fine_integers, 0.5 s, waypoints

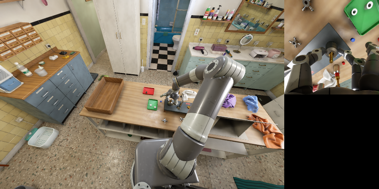R 563 -176 114, 0 0 -100, 86 51 0, 36, tips 0 -31 175, 30 108 169, 0 28 178, -30 110 169. Base. Camera 17 152 924, 63 -4 -77, -7 -100 0
56346,-17604,11372,15598,27241,-22,3592,0,-3101,17549,3034,10828,16880,0,2821,17773,-3034,10960,16889,0,0,0

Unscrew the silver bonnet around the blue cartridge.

56353,-17615,11452,-577,31381,5,2103,0,-1823,17181,3034,9593,17567,0,801,17100,-3034,10174,17359,9,-3,1
